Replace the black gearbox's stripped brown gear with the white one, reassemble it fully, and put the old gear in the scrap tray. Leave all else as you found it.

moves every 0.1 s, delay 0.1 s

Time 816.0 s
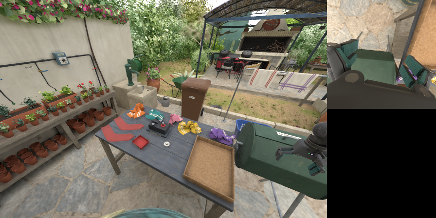C534 R667637327500600501421500562112e658519224

hold
B501500504
B503500515
B506500531
R499501503 B510500545
R498501504 B512501557
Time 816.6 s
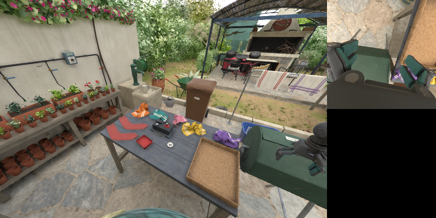C534 R667637328500600501421499562112e659519224

B514501565
R498499502 B515501570
B516501571
B515501571
B514501565
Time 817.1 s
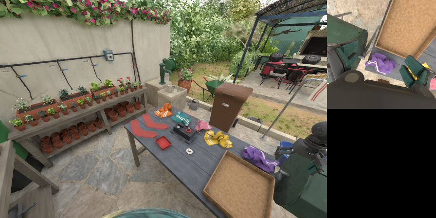C534 R666637328500600500421500562112e658519224

B512501557
B510501543
R500498497 B507500530
B503500515
R501499496
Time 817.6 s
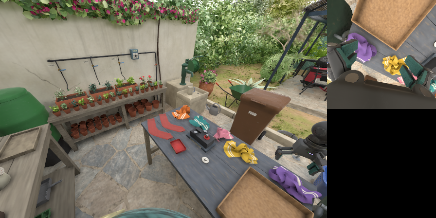C534 R667637328500600500421500562112e658519224

R500499497
hold
hold
R495501506
R488501512499501500500
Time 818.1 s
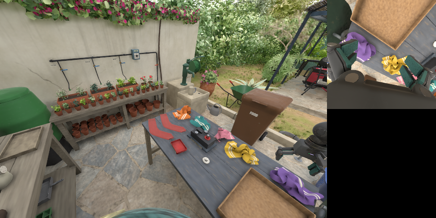C534 R666637328500600500421500562112e658519225

R477502522499503500500
R467504533500504500500e487497536
R460506541500504500500e483497545
R456507545500505500500e480499549
R455507546501505500500e478501549
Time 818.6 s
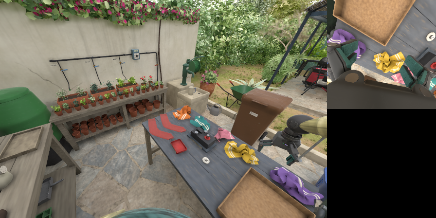C534 R646640349500600499427500568112e651518245

R455507545501505500500
R455507545500505500500
R454507546500505500500e473507547
R455508546501505500500e471508546
R455509545501505500500e470510544
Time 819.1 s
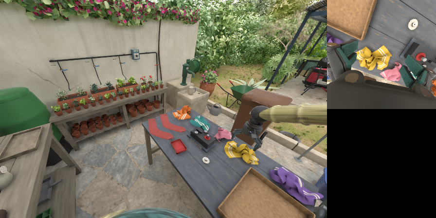C534 R624644371500600499433500574112e637522271

R456510543501505500500e470513542
R459510542501504500500e470515540
R460511541501504500500
R461512540501504500500
R463512538501504500500e470520533
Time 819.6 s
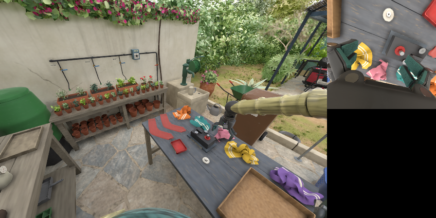C534 R602650394500600499440500580112e621531292

R467511534501504500500e470518530
R476508525501503499500
R485505514
R494502506501501500500
hold
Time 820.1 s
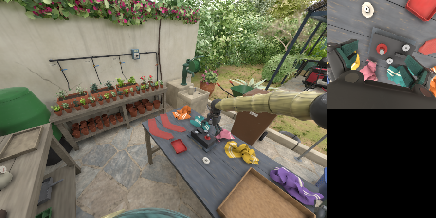C534 R590654405500600500443500582112e610537303

hold
hold
R502504502500500500460
R504510504500500500460
R506519506500500500460
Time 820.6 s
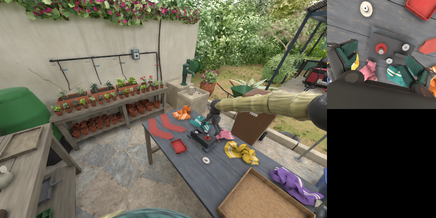C534 R591656406500600500444500583103e610539303

R507525508500500500460
R506527507500500500460
R504525503500500500467e497517507
R501520501
R499513500
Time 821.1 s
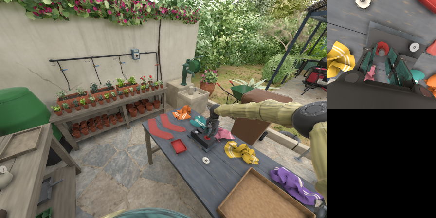C534 R594669409500600499444500583033e610550307

R499507500
R500503500
hold
R500500500500500500474
R500499500
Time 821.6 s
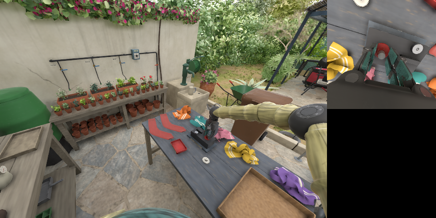C534 R594671409500600500444500583017e610551307

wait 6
R499498500
hold
hold
R499493500
R499487500
R499478499500502500500
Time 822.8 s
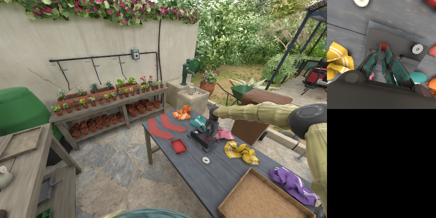C534 R593671408500600499444500583015e609550307

R500476495501507500500
R502490487500519500500e500479493
R505501480500531500500e499477493
R505509474500539500500e497478494
R505512470500543500500e495479495
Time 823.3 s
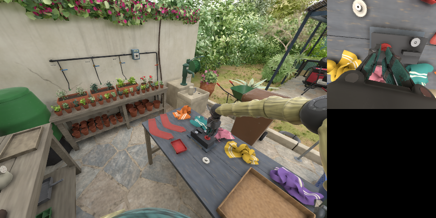C534 R595665402500600500475500597015e609539303

R506515469499545500500e492480496
R506516470499545500500e489482499
R506521470499546500500e486485501
R505525471500544500500
R504535475500538500500e499508504
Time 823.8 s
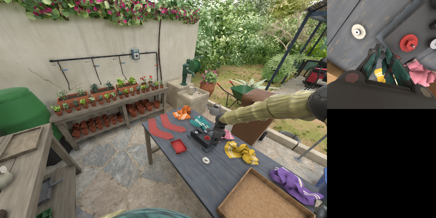C534 R598676385499600500562500578015e604530303

R504542480500530500500e511523504
R503540488500518500500e518531503
R501532495500508500500e513527503
R499521499e505517503
R498512500e500509503
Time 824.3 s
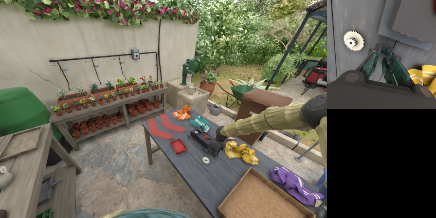C534 R599694379499600500583501556015e609543305

R499505500e499504502
R500502500e500502501
hold
hold
R500500500500500500518
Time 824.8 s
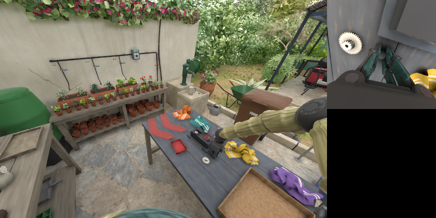C534 R599696379499600500583500556015e609544306

hold
hold
hold
R499498500
R499493500
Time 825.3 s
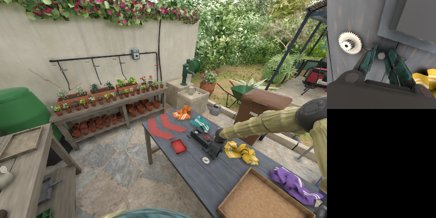C534 R599696379499600500583500556033e609544306

R500486500
R500474502
R499464505500500500506
R497455514e496475492
R494454524e495482495
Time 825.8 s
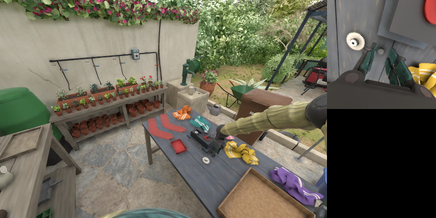C534 R599683381500600500583500556039e609534302

R492459537e501499499
R492469546e499513506
R493483547
R492494543
R492501531e493525513
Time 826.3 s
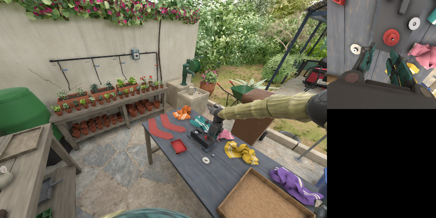C534 R595666402499600500583501556039e606540306

R496503519e501522507
R499503508e503512502
Re502504500
hold
hold
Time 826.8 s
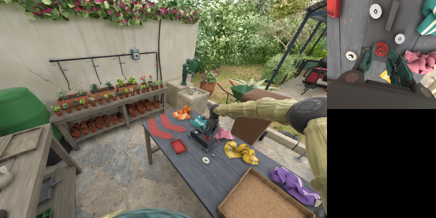C534 R593667409499600500583500556039e606546308

R499500500
R501500500
R501500500
R501501500
hold
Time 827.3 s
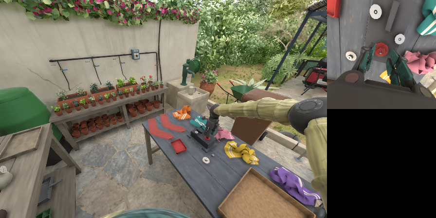C534 R594667409499600500583500556039e607546308

hold
hold
R499506499
R499514498
R499517498
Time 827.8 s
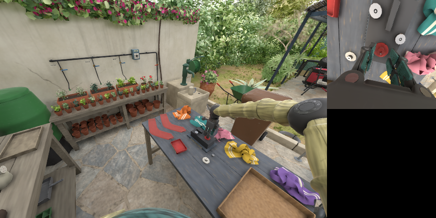C534 R594670409499600500583500556039e607548308

R500514500
R500509500
R500504500
hold
R499500500500500500478
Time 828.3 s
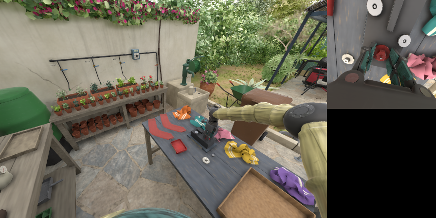C534 R594675409499600500583500556039e607551309

hold
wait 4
R500500500500500500494
hold
R499500499
hold
